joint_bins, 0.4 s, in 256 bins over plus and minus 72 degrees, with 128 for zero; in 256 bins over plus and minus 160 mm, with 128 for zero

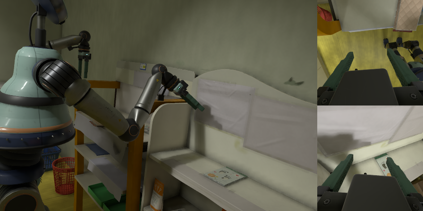R joints 49 11 -12 100 -18 -104 21, 601 -328 1143, 65 -47 -59, -50 -86 13, 79. L joints 129 73 -101 99 -74 114 -152, 370 405 1186, 0 0 -100, 0 -100 0, 80. Torso joints 405. Camera -192 -1009 1321, 63 75 -18, 78 -62 11

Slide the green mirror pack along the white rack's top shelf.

127 130 140 107 124 134 143 253 128 128 128 128 128 128 128 255 128
